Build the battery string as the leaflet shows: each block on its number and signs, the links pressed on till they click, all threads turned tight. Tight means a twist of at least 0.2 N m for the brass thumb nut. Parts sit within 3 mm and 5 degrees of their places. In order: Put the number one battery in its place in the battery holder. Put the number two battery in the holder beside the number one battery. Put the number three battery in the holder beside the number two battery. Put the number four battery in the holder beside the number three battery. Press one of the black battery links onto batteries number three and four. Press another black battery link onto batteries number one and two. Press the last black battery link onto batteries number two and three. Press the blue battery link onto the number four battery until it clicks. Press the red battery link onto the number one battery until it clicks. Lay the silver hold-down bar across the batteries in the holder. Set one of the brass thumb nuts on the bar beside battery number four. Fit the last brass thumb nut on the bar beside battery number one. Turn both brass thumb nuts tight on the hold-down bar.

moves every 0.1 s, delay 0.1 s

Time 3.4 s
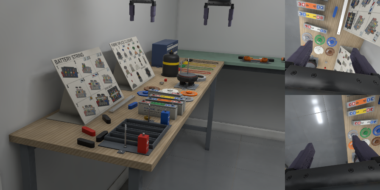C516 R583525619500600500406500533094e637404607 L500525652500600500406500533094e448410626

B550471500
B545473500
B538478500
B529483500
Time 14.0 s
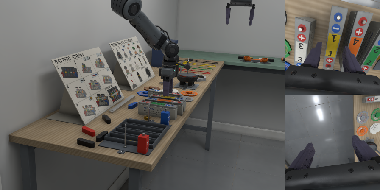C516 R611525643500600500406500533094e665404630 L531610629500600500467500406052e483505576

L500520500500500500460
L500515499500500500460
L501508500501500500460
L500504500
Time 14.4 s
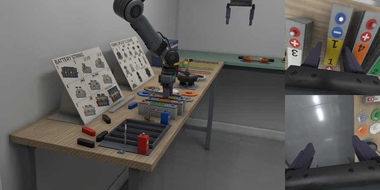C516 R611525643500600500406500533094e665404630 L531618630500600500467500405047e484507578

L500501500500500500461
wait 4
L500494500
L500486500
L500471501
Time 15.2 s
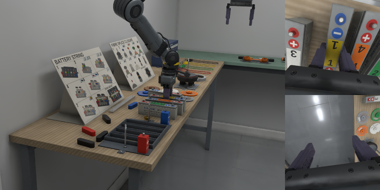C516 R611525643500600500406500533094e665404630 L532617629500600500467500405034e484506578

L498457500500501500500e490488488
L496452492500508500500
L492455481500518500500
L488467466500529500500e461460500
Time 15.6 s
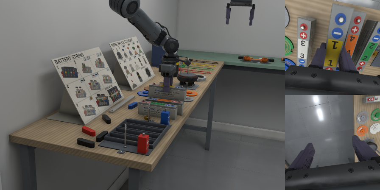C516 R611525643500600500406500533094e665404630 L531601628500600500463500407034e480502573

L484480456500539500500e453448512
L482490449500545500500e457446520
L482495445500547500500e468454524
L481498444500547500500e478464522
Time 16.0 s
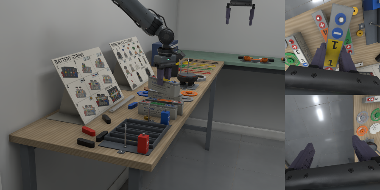C516 R611525643500600500406500533094e665404630 L524592610500600500418500442034e462481578

L480498444499547500500e486474516
L480498446499547500500e492482508
L482498447500546500500e496492512
L482497446500546500500e499501520
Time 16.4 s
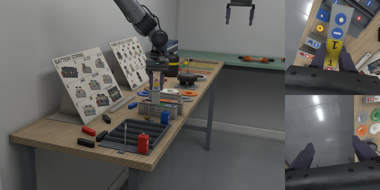C516 R611525643500600500406500533094e665404630 L514592586501600500401501512034e455469585

L480497447500547501500e500506519
L479497446499547501500e503508504
L480497444498548500500
L480497442499548500500
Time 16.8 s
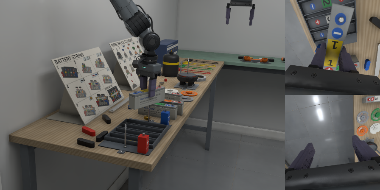C516 R611525643500600500406500533094e665404630 L505592563500600501434500575034e455471590

L480497444500547501500
L483497447499544501500
L485497454499540500500
L488497466500529500500
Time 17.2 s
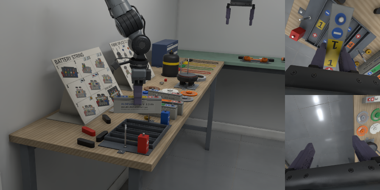C516 R611525643500600500406500533094e665404630 L496592538500600500500500600034e457473581

L492497479500518500500
L497497491499508500500
L498497498500502501500
hold
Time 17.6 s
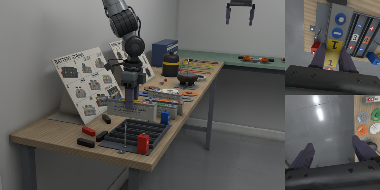C516 R611525643500600500406500533094e665404630 L492592528500600500531500595034e459475576

L500497499500500500500
hold
L499500498500501500500
L498503496
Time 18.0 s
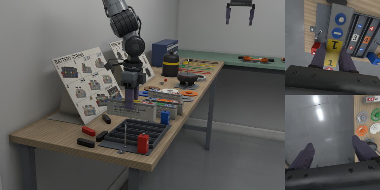C516 R611525643500600500406500533094e665404630 L492592528500600500532500595034e459475576

L499507496
L499511498
L500517500
L500521500
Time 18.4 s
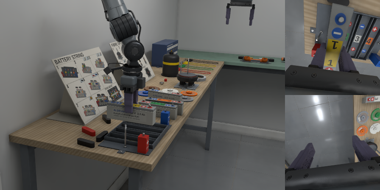C516 R611525643500600500406500533094e665404630 L491596527500600500532500595034e461477574

L500523500
L499522500
L499519500
L499515500
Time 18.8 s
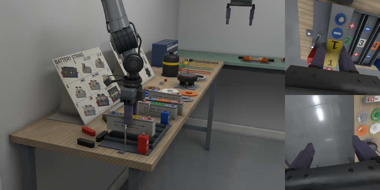C516 R611525643500600500406500533094e665404630 L491608527500600500532500595034e465483571

L500512499
L499509500
L500507500
L500506499
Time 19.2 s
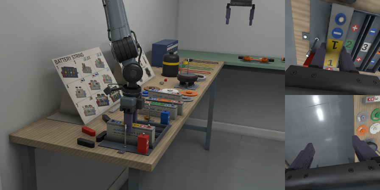C516 R611525643500600500406500533094e665404630 L491615527500600500533500595034e468487569

L500502499
hold
hold
L500500500500500500510
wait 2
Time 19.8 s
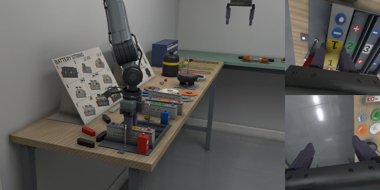C516 R611525643500600500406500533094e665404630 L491617527499600500533500595034e470489569

hold
hold
hold
hold
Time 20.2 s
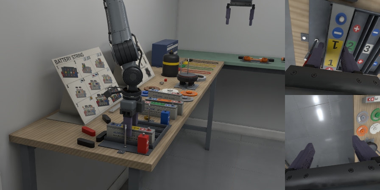C516 R611525643500600500406500533094e665404630 L491617527499600500533500595044e470489569

hold
L500494500
L500485500500500500505
L499474500e487487510
L500467503
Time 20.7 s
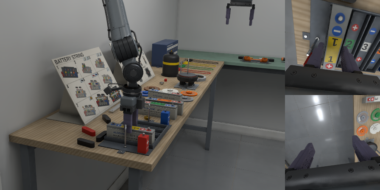C516 R611525643500600500406500533094e665404630 L492612527499600500532500595044e468487569

L504471513500501500500
L508481525
L513491541
L517498553500501499500
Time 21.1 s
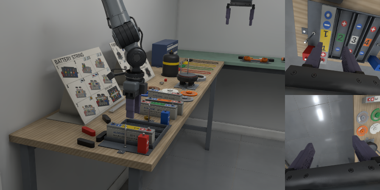C516 R611525643500600500406500533094e665404630 L494601535499600500533501594049e461480577

L520501560
L520500561500501500500
L520500561
L519500561500501500500
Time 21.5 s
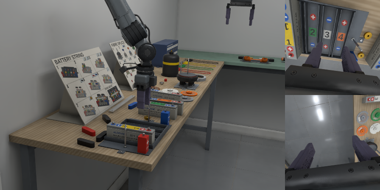C516 R611525643500600500406500533094e665404630 L504601561500600500535501594049e458478590

L519500561
L520501559500501500500
L519503556
L516505550500501499500
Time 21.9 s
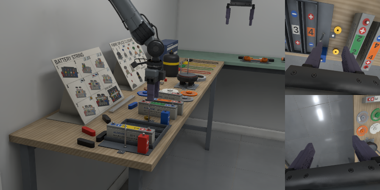C516 R611525643500600500406500533094e665404630 L514601587499600500536500593049e458477602

L511509536
L507511521
L504507509
L501502503
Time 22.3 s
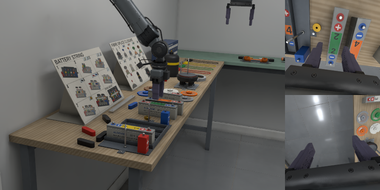C516 R611525643500600500406500533094e665404630 L519605601500600500537500593049e460481606

hold
hold
L500503500
L500507501500499500500
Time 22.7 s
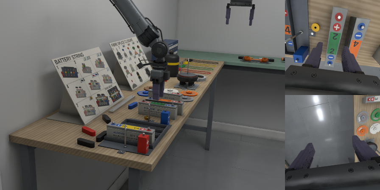C516 R611525643500600500406500533094e665404630 L519606602500600500537500593049e460481606

L500514501
L501519501500499500500
L501521501
L500520500500500500460
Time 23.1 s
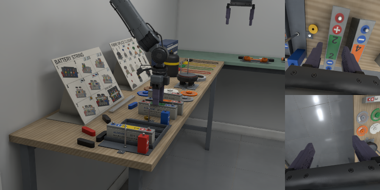C516 R611525643500600500406500533094e665404630 L519612602500600500536500593049e463485605

L499514500500500500460
L500508500500500500460
L500504501
hold
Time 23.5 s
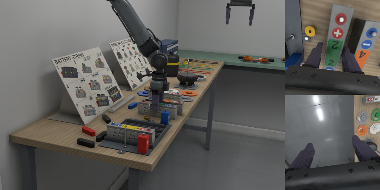C516 R611525643500600500406500533094e665404630 L519618602500600500536500593044e465490603

L500500500500500500464
hold
hold
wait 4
L500493500
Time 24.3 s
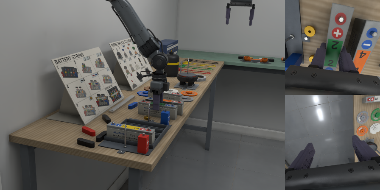C516 R611525643500600500406500533094e665404630 L519618602500600500536500593034e466490603

L500485500
L499470500
L499455496
L494451485
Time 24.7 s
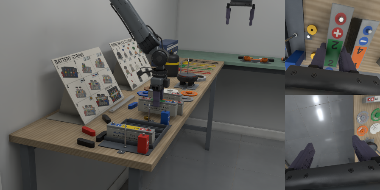C516 R611525643500600500406500533094e665404630 L519612602500600500536500593034e463485605

L491456472500500500500
L486469456500499500500
L483482445
L480491438
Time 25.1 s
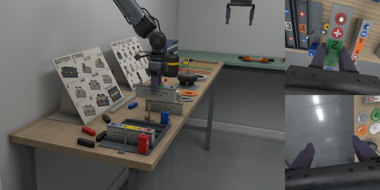C516 R611525643500600500406500533094e665404630 L514594591500600500535500594034e456472606

L480496438
L480498437500499501500
L480499438
L481501441499499500500
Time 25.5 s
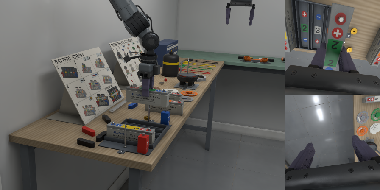C516 R611525643500600500406500533094e665404630 L505592564500600501534499594034e455472595

L483503449e507509477
L488506463e507509482
L493508478
L496505490
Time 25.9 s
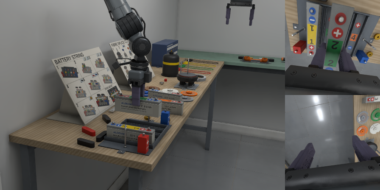C516 R611525643500600500406500533094e665404630 L497595542500600500533500594034e458476584

hold
hold
hold
L500510501
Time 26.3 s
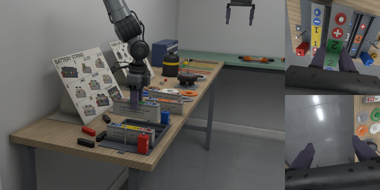C516 R611525643500600500406500533094e665404630 L496597540500600500533500594034e459477582

L500522501
L501525501
L500522499
L499519500
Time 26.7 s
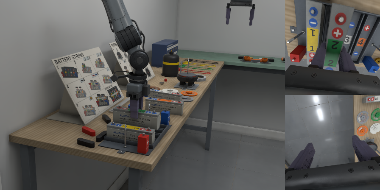C516 R611525643500600500406500533094e665404630 L496607540500600500533500594034e461481580

L499515500
L499511500
L500509500
L499507500
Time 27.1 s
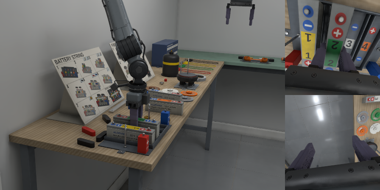C516 R611525643500600500406500533094e665404630 L496614540500600500533500594034e465486578

L501506500
L500502500
hold
hold
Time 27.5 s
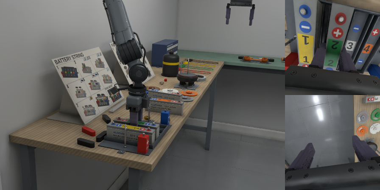C516 R611525643500600500406500533094e665404630 L496617540500600500533500594034e466488577

L500500500500500500510
hold
hold
hold
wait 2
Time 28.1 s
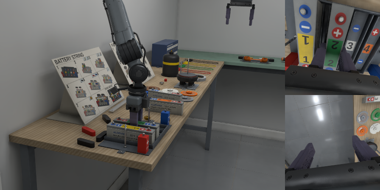C516 R611525643500600500406500533094e665404630 L496617540499600500533500594034e467488576

hold
hold
hold
hold
L500494500
